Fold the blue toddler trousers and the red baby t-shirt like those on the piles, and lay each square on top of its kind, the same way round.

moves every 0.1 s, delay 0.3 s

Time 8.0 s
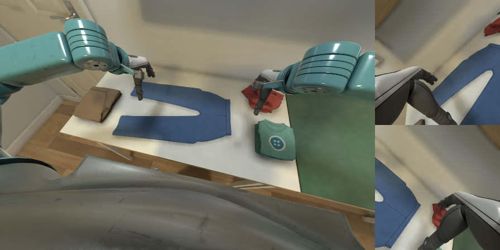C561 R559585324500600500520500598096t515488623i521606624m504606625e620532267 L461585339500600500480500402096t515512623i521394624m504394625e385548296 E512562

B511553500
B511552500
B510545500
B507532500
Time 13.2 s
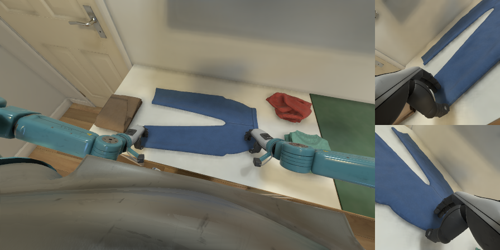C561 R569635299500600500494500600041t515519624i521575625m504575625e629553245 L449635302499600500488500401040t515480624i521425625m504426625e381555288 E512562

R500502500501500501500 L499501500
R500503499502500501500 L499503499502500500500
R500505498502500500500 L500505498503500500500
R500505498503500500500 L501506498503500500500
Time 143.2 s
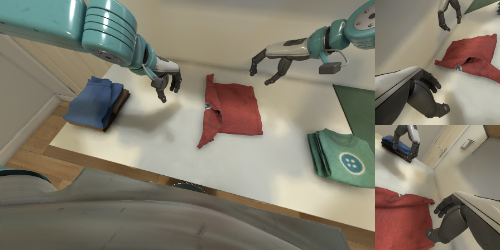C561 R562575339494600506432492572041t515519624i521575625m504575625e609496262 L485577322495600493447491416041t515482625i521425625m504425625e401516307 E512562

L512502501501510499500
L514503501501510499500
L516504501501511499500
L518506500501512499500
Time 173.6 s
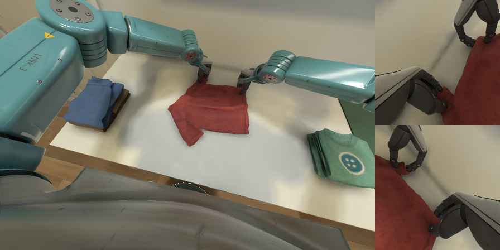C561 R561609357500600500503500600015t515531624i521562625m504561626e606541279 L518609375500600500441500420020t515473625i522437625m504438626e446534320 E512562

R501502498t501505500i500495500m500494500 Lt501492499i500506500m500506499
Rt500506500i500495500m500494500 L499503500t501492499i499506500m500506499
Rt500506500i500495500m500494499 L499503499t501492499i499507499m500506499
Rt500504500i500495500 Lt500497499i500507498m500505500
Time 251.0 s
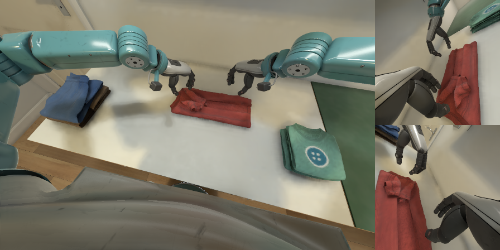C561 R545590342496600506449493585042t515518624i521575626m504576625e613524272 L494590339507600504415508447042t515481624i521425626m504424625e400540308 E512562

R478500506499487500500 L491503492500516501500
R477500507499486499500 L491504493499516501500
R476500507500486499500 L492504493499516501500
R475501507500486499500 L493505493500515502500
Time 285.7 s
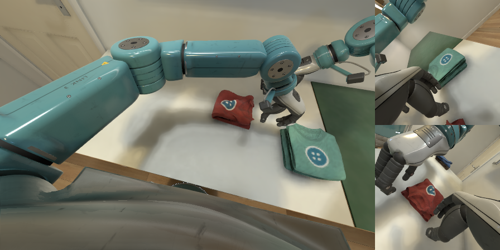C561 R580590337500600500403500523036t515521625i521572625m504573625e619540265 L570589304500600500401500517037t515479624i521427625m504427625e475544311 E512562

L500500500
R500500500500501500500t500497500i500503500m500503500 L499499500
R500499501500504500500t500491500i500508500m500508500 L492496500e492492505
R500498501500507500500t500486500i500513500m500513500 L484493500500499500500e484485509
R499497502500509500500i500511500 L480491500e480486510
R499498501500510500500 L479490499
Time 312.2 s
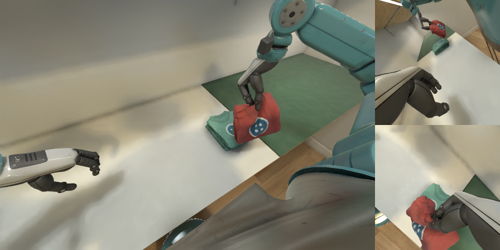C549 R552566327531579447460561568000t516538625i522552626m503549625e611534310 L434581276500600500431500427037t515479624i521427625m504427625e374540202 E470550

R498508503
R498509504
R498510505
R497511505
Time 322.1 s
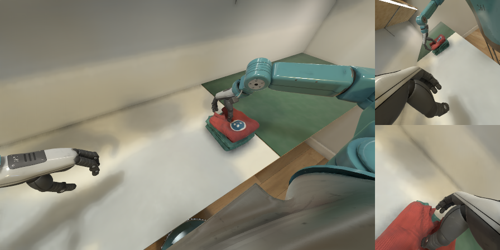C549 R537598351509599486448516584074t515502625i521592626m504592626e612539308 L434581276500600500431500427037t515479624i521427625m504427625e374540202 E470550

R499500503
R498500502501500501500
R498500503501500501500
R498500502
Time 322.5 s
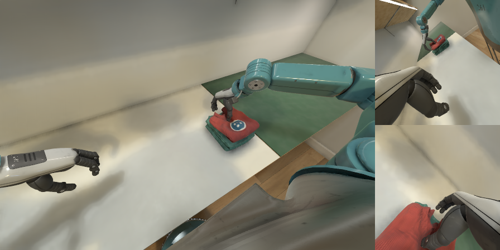C549 R536598352508599488448514584074t515502625i521592626m504592626e612539308 L434581276500600500431500427037t515479624i521427625m504427625e374540202 E470550

R499500502
R499500501501500500500
hold
hold
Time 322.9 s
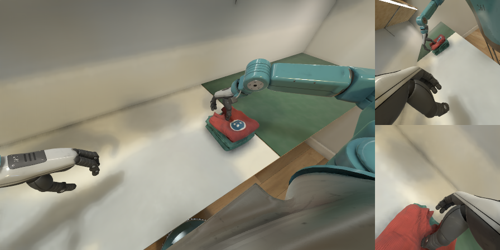C549 R536598353507599489448513584074t515502625i521592626m504592626e612539308 L434581276500600500431500427037t515479624i521427625m504427625e374540202 E470550

hold
R498498504
R496496507
R495494509
R495493509499500500500
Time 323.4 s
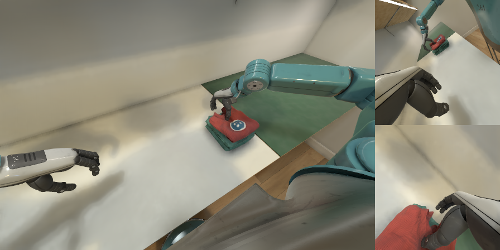C549 R535598353507599490448512585074t515502625i521592626m504592626e612539308 L434581276500600500431500427037t515479624i521427625m504427625e374540202 E470550

R494491510
R495489510
R496487509499500499500
R498486506498500499500
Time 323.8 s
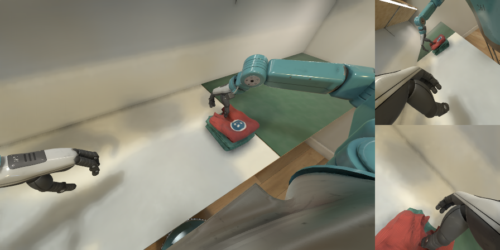C549 R533595356507599489448512584074t515502625i521592626m504592626e610540311 L434581276500600500431500427037t515479624i521427625m504427625e374540202 E470550

R501484505498500499500
R503482505497500498500
R506481505496500497500
R507480506496499497500
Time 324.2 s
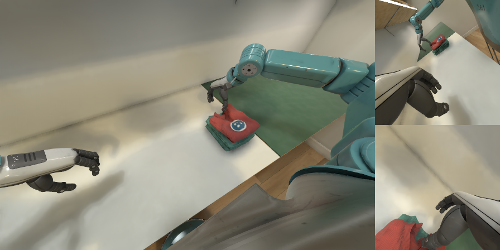C549 R532590360507599488448514584074t515502625i521592626m504592626e607539314 L434581276500600500431500427037t515479624i521427625m504427625e374540202 E470550

R509481507496499497500e496492504
R510482507496499497500
R511484506496499497500
R511487504496499498500
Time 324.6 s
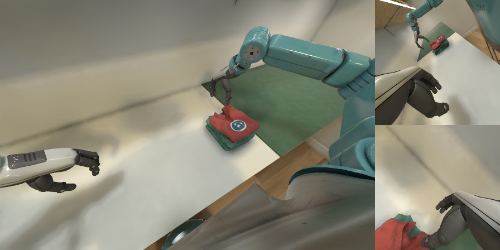C549 R534582362511598483448520583074t515502625i521592626m504592626e605538315 L434581276500600500431500427037t515479624i521427625m504427625e374540202 E470550

R512488503496500498500
R513488503496500498500
R513490502496499498500
R513492501497499497500
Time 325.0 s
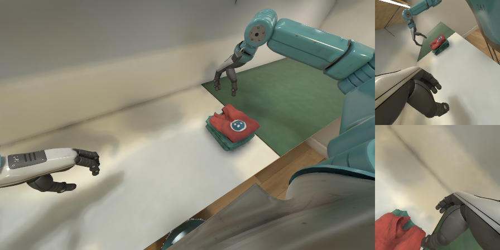C549 R539575364515596477448527581074t515502625i521592626m504592626e604535316 L434581276500600500431500427037t515479624i521427625m504427625e374540202 E470550

R512493501498500497500
R511493501498500498500
R512494501497500499500
R511495500497500499500
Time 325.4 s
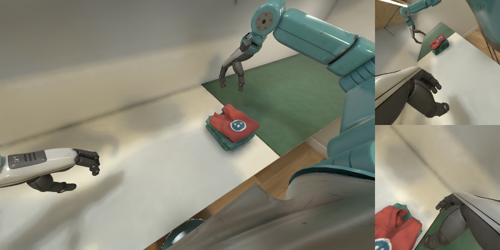C549 R544571365518594472448533579074t515502625i521592626m504592626e604534316 L434581276500600500431500427037t515479624i521427625m504427625e374540202 E470550

R507498500
hold
hold
hold
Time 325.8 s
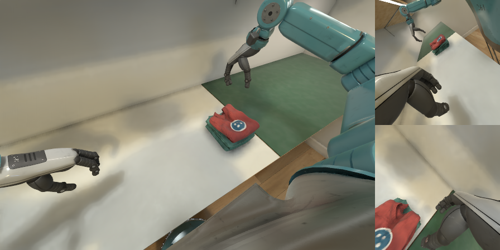C549 R549569365520593469449537578074t515502625i521592626m504592626e605534316 L434581276500600500431500427037t515479624i521427625m504427625e374540202 E470550

R499501495500500499500
R498503490499501499500
R498505487498502499500
R498506486498502499500
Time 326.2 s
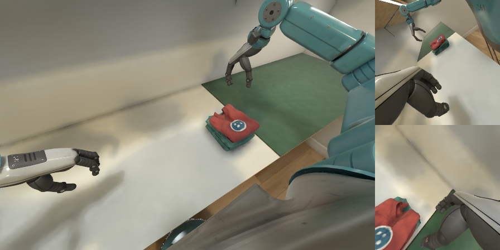C549 R550568365520593469449538577074t515502625i521592626m504592626e605534316 L434581276500600500431500427037t515479624i521427625m504427625e374540202 E470550

R497507485498502499500
R497508484498502498500
R498509483497502498500
R498511483497501499500
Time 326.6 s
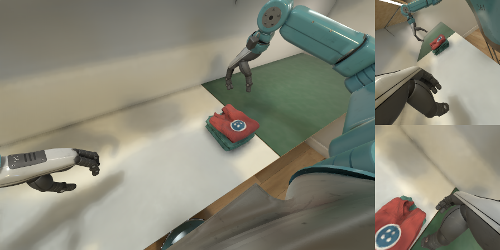C549 R549570359521592466452540578074t515502625i521592626m504592626e606534315 L434581276500600500431500427037t515479624i521427625m504427625e374540202 E470550

R498513483497501499500
R498514483497500498500
R498516484496500498500
R499518485496500498500
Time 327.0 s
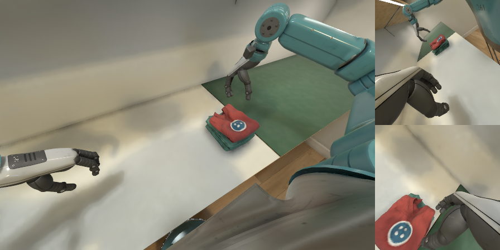C549 R548575352523590462454544577074t515502625i521592626m504592626e608535313 L434581276500600500431500427037t515479624i521427625m504427625e374540202 E470550

R500518489
R500516493498500499500
R501515497
R502514500
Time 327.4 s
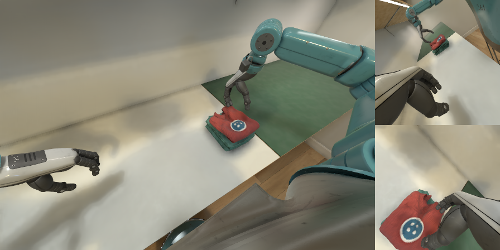C549 R548581346525587458456549575074t515502625i521592626m504592626e609536312 L434581276500600500431500427037t515479624i521427625m504427625e374540202 E470550

R503513501
R504512502
R504508502
R505503502
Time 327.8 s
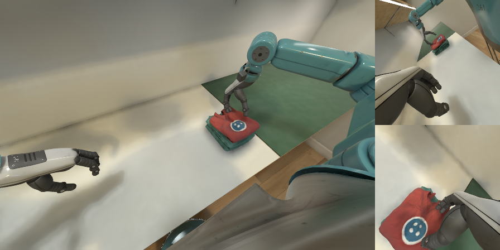C549 R548588344526586457456551574074t515502625i521592626m504592626e610537311 L434581276500600500431500427037t515479624i521427625m504427625e374540202 E470550

R505501502
R505501502m499499500
R504501502
R505501502
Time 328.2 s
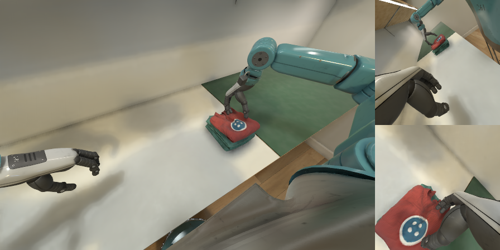C549 R550591345526586457456550574074t515502625i521592626m504592626e611538310 L434581276500600500431500427037t515479624i521427625m504427625e374540202 E470550

R505501502
R505501502
R505501502
R504501502
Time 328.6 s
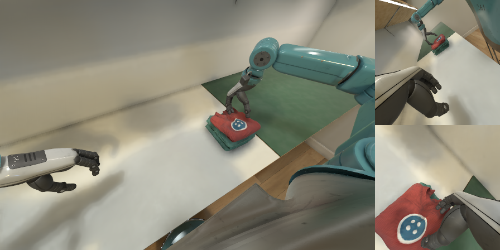C549 R552591346526586457456550574074t515502625i522592626m504591626e611538309 L434581276500600500431500427037t515479624i521427625m504427625e374540202 E470550

R502501501
Ri499499500
hold
hold
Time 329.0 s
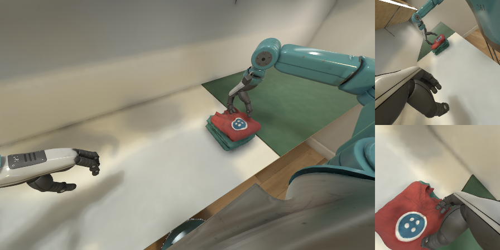C549 R554591346526586457456550574074t515502625i522592626m504591626e612538308 L434581276500600500431500427037t515479624i521427625m504427625e374540202 E470550

hold
Ri500500499
hold
Rm501501500
hold
R501496500i500500501
R501490500
R501486500
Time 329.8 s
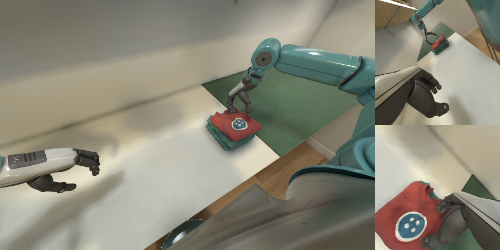C549 R554591346526586457456550574073t515502625i521591625m504591626e612538308 L434581276500600500431500427037t515479624i521427625m504427625e374540202 E470550

R500485500
R501483500
R502482501
R505481501501499500500
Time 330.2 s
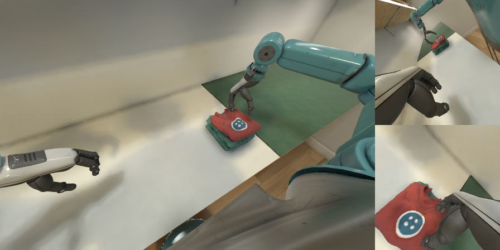C549 R554587346526586457456550574074t515502625i521591626m505591626e612537308 L434581276500600500431500427037t515479624i521427625m504427625e374540202 E470550

R509480500501499501500
R514480498501498501500
R518481498501497501500
R519482498502496501500
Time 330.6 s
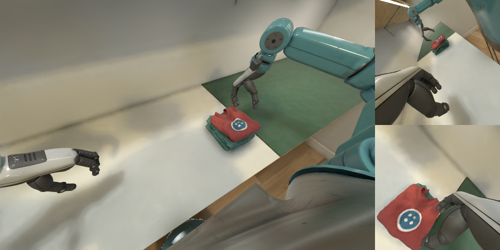C549 R556579347526587458455549575074t515502625i521591626m505592626e612536308 L434581276500600500431500427037t515479624i521427625m504427625e374540202 E470550

R519485499502497501500
R518488499501497501500
R517489500501496501500
R517491501501496500500
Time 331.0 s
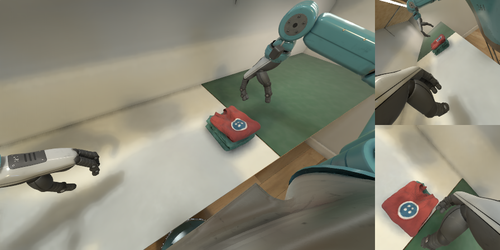C549 R563571346526588461451547574074t515502625i521591626m505592626e616535303 L434581276500600500431500427037t515479624i521427625m504427625e374540202 E470550

R516493501501497500500
R515495500501497501500
R513496500501497501500
R509497500
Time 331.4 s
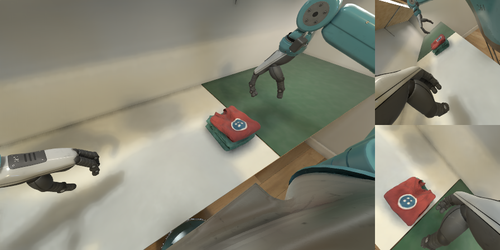C549 R570567346527589464447545572074t515502625i521591626m505592626e618535299 L434581276500600500431500427037t515479624i521427625m504427625e374540202 E470550

R504499500500499500500
hold
hold
hold
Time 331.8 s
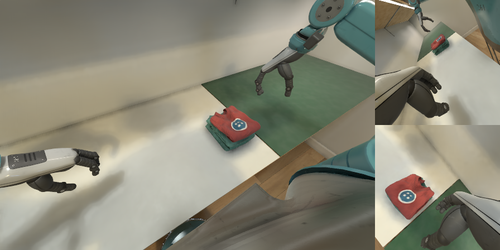C549 R575566346527590466444544571074t515502625i521591626m505592626e620535296 L434581276500600500431500427037t515479624i521427625m504427625e374540202 E470550

hold
hold
hold
hold
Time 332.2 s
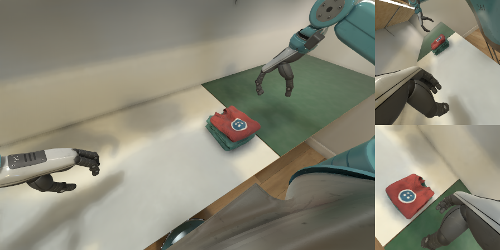C549 R575566346527590466444544570074t515502625i521591626m505592626e620535296 L434581276500600500431500427037t515479624i521427625m504427625e374540202 E470550

hold
hold
hold
hold
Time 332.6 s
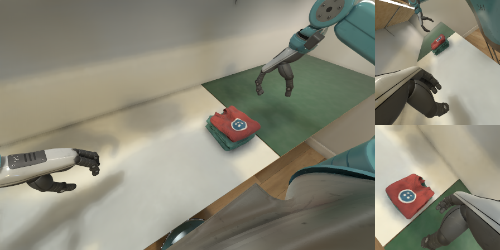C549 R575566346527590466444544570074t515502625i521591626m505592626e620535296 L434581276500600500431500427037t515479624i521427625m504427625e374540202 E470550

done
